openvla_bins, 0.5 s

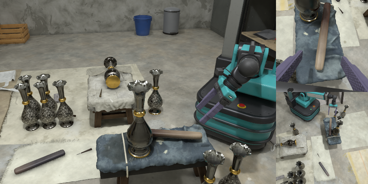R 279 93 1050, -55 70 45, 10 -49 87, 100. Camera 1023, 0 -87 -48

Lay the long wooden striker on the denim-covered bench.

133 124 125 128 128 128 255
